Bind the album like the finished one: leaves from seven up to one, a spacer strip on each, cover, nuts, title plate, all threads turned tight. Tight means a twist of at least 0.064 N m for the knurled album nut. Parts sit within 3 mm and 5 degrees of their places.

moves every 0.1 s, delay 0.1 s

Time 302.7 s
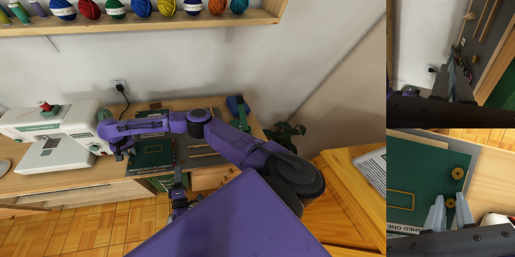C554 R421654322500600500419500441021e505592323 L482650303487500599510599501013e426643194 E469554

R500500500500424500500e502509497
R500500500500424500500
R500500500500424500500e501510496
R500500500500424500500
R500500500500424501500e501509497
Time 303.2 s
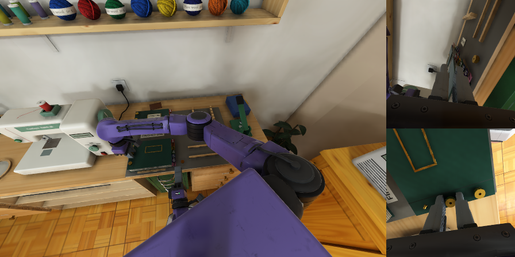C554 R421654322500600500510500401021e505594322 L482650303487500599510599501013e426643194 E469554

R500500500500424501500
R501500500500424501500e500508498
R501500500500424500500
R500500500500423500500e500508496
R500499500500423500500
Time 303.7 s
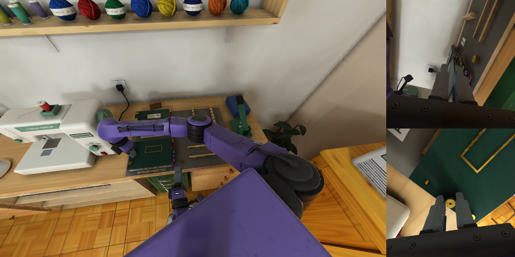C554 R421654322500600500591500459021e505597321 L482650303487500599510599501013e426643194 E469554

R500500500500427501500e500507497
R500500500500447501500
hold
R500500500
R500500500500496500500
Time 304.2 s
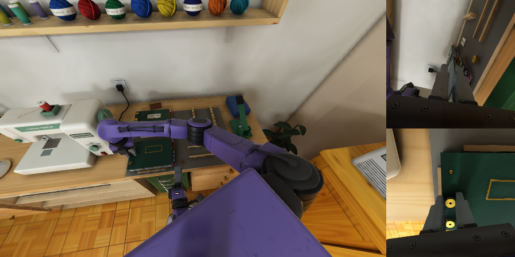C554 R421654322500600500594500534021e505599320 L482650303487500599510599501013e426643194 E469554

hold
hold
hold
R500500500500523500488e500499501
R500500500500547500500e499499501
R500500500500565499500
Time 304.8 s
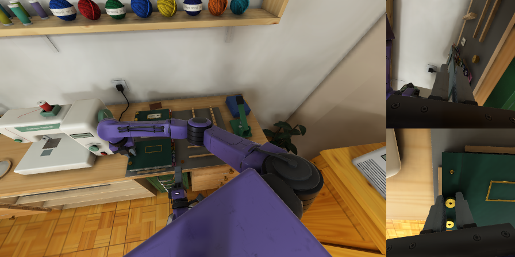C554 R421654322500600500595500531016e505599320 L482650303487500599510599501013e426643194 E469554

R500500500500572499500e500495502
R500500500500575499500
R500500500500576499500e501495502
R500500500500576499500
R500500500500576499500e500494502
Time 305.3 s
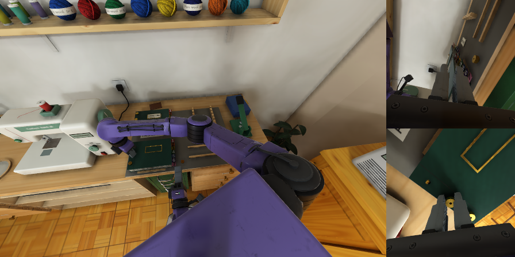C554 R421654322500600500581500441016e505597321 L482650303487500599510599501013e426643194 E469554

R500500500500576499500e500494502
R500500500500577500500
R500500500500577500500e500493503
R500500500500576500500e501493503
R500500500500576499500e499494501
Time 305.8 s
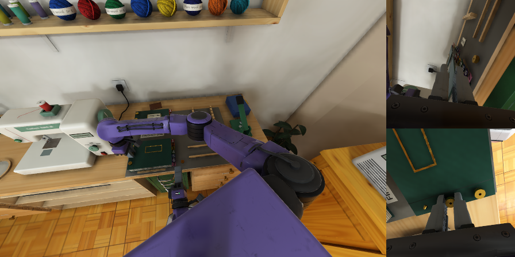C554 R421654322500600500489500401016e505594323 L482650303487500599510599501013e426643194 E469554

R500500500500576499500
R500500500500576500500e498493502
R500499500500576500500
R500499500500577500500e499493502
R500499500500573500500
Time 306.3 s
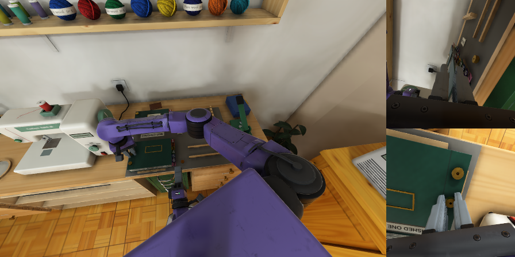C554 R421654322500600500409500459016e505591323 L482650303487500599510599501013e426643194 E469554

R500499500500553500500
R500499500500527500510
R500499500500490500505e499504499
R500499500500459500500
R500501500500438500500e501511497
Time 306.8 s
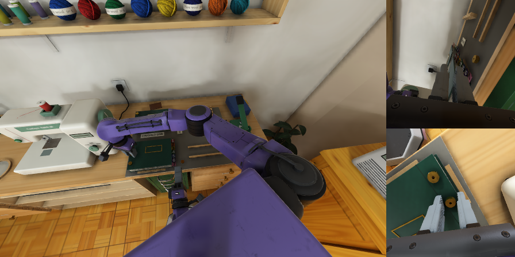C554 R421654322500600500402500519021e505589324 L482650303487500599510599501013e426643194 E469554

R500500500500429500500
R500500500500425500500e501510497
R500500500500424500500
R500500500500424500500e501509497
R500500500500424501500
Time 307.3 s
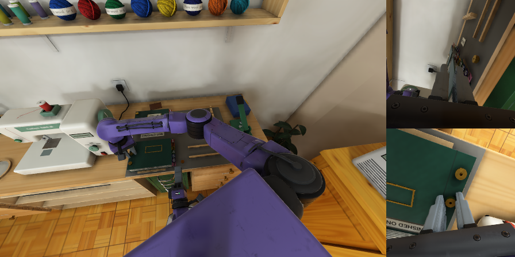C554 R421654322500600500425500433021e505592323 L482650303487500599510599501013e426643194 E469554

R501501500500424501500e500509498
R500500500500424500500e500509496
R500500500500424500500
R500500500500424500500e500508496
R500500500500424500500
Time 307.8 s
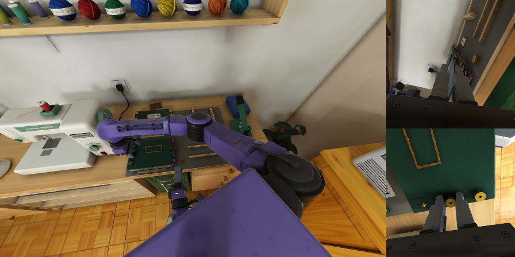C554 R421654322500600500520500402021e505596322 L482650303487500599510599501013e426643194 E469554

R500500500500424501500e500508497
R500500500500423501500
R501500500500423501500e501507498
R500500500500424501500
R500500500500428500500e500507496
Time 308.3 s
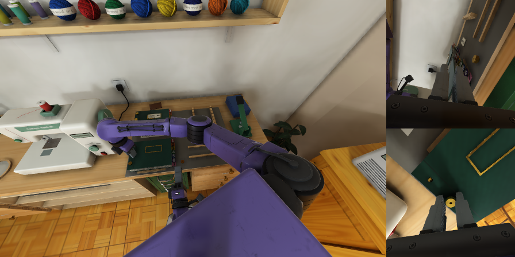C554 R421654322500600500595500469021e505598321 L482650303487500599510599501013e426643194 E469554

R500500500501447500500
R500500500501473500488
R500500500500511500500
R500500500500542500500e500496502
R500500500500562500500e500496502
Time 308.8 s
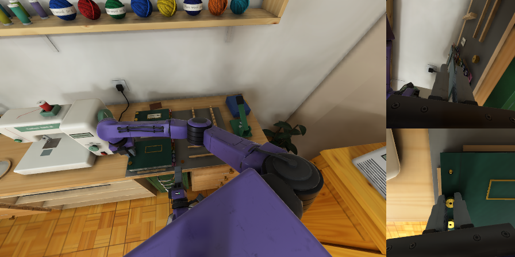C554 R421654322500600500596500528015e505599320 L482650303487500599510599501013e426643194 E469554

R500500500500571500500
R500500500500575500500e500496502
R500500500500576500500
R500500500500576500500e500494503
R500500500500576499500e500494502
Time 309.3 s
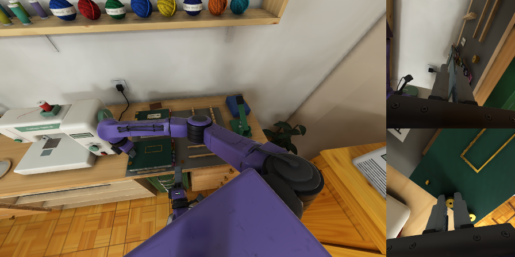C554 R421654322500600500574500432015e505597322 L482650303487500599510599501013e426643194 E469554

R500500500500576499500
R500499500500577500500e501494503
R500499500500577500500
R500499500500577500500e500495502
R500499500500576500500
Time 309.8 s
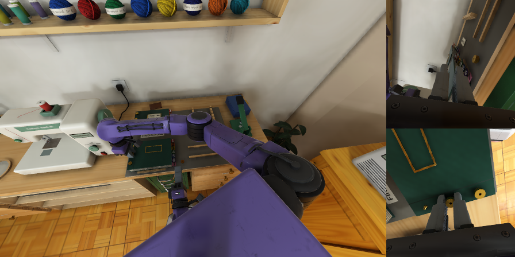C554 R421654322500600500478500402015e505594323 L482650303487500599510599501013e426643194 E469554

R500499500500576500500e500494502
R500499500500576500500
R500499500500576500500e499492502
R500499500500576500500
R500499500500573500500e499492502
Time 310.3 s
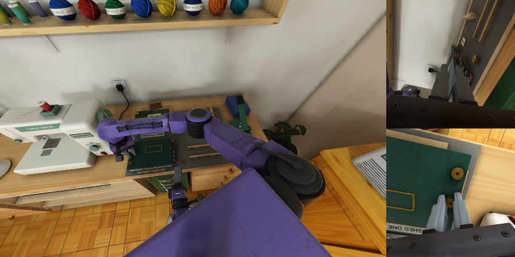C554 R421654322500600500408500460015e505591323 L482650303487500599510599501013e426643194 E469554

R500499500500553500500
R500499500500527500510
R500499500500490500506
R500500500500459500500e499507498
R500500500500438500500
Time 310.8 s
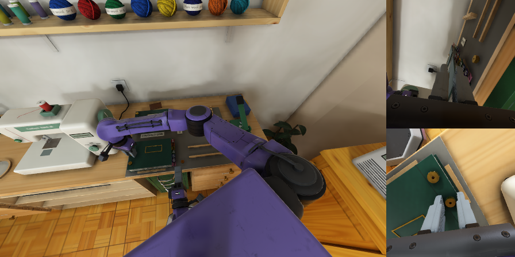C554 R421653322500600500402500520021e505589324 L482650303487500599510599501013e426643194 E469554

R500501500500429500500e501511497
R500500500500425500500
R501500500500424500500e500511497
R500500500500424500500
R500500500500424500500e501509497
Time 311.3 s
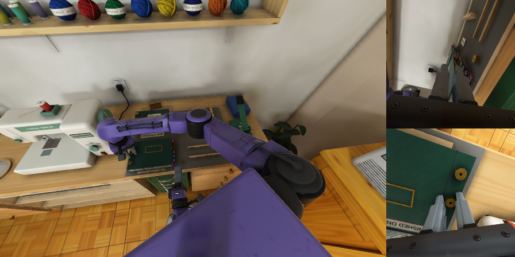C554 R421654322500600500425500434021e505592323 L482650303487500599510599501013e426643194 E469554

R500500500500424500500e500510496
R500500500500424500500
R500500500500424500500e499508496
R500500500500424500500
R500500500500424500500e500507497
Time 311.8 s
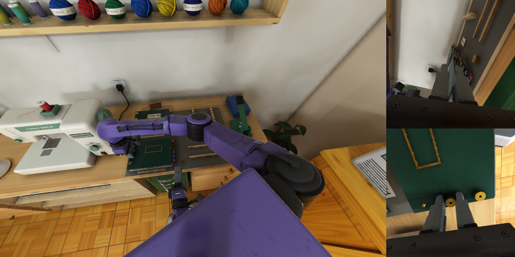C554 R421654322500600500519500402021e505596322 L482650303487500599510599501013e426643194 E469554

R500500500500424501500
R501500500500423501500e501508498
R501500500500423501500
R500500500500424500500e500507496
R500500500500428500500
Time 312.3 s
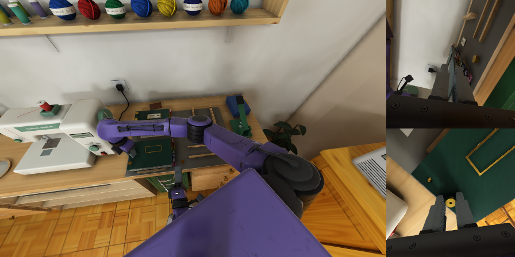C554 R421653322500600500595500468021e505598321 L482650303487500599510599501013e426643194 E469554

R500500500500447500500
hold
R500500500
hold
hold
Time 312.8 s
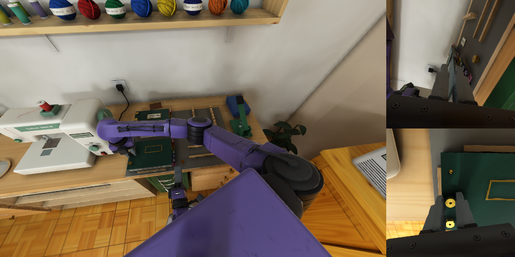C554 R421653322500600500594500533021e505599320 L482650303487500599510599501013e426643194 E469554

hold
R500500500500523500488e500501499
R500500500500546500500
R500500500500565500500e500498501
R500500500500572500500
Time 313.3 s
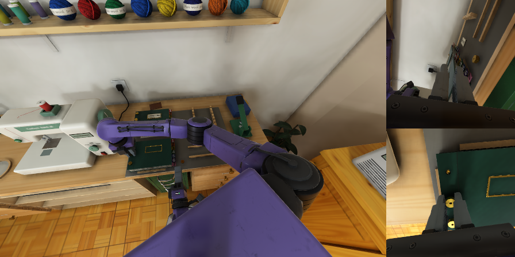C554 R421654322500600500599500516016e505599320 L482650303487500599510599501013e426643194 E469554

R500500500500575500493e499497502
R500500500500576499500
R500500500500576499500e499496501
R500500500500576499500
R500500500500576500500e499494503
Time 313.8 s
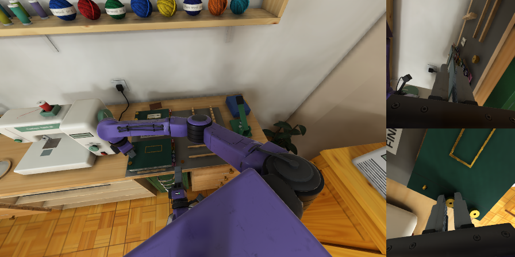C554 R421654322500600500566500425016e505597321 L482650303487500599510599501013e426643194 E469554

R500500500500576500500e500494503
R500500500500576500500
R500500500500577500500e500493503
R500500500500577500500
R500500500500576500500e498494502
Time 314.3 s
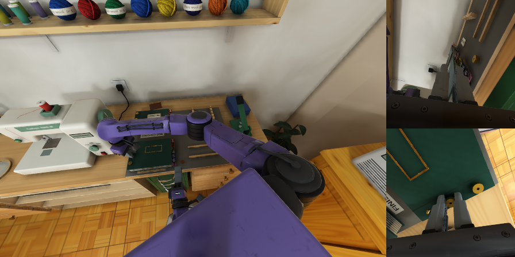C554 R421654322500600500468500405016e505594323 L482650303487500599510599501013e426643194 E469554

R500500500500576500500
R500500500500576500500e499493502
R500500500500576500500
R500500500500573500500e499492502
R500499500500554500500
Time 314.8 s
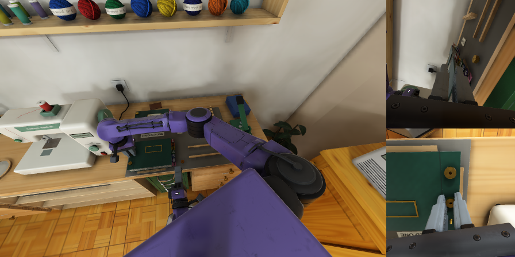C554 R421654322500600500402500481016e505591324 L482650303487500599510599501013e426643194 E469554

R500499500499527500510
R500499500499490500506e500503499
R500500500500459500500
R500500500500438500500e500509497
R500500500500428500500
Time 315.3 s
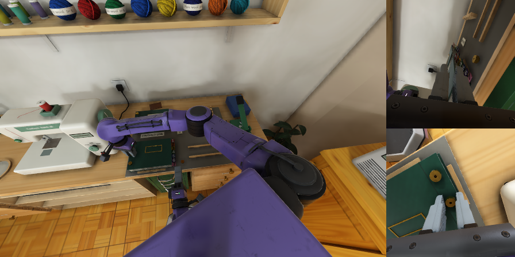C554 R421654322500600500400500508022e505590324 L482650303487500599510599501013e426643194 E469554

R500500500500425500500e501511497
R500500500500424500500
R500500500500424501500e501510497
R500500500500424501500
R500501500500424501500e501509497
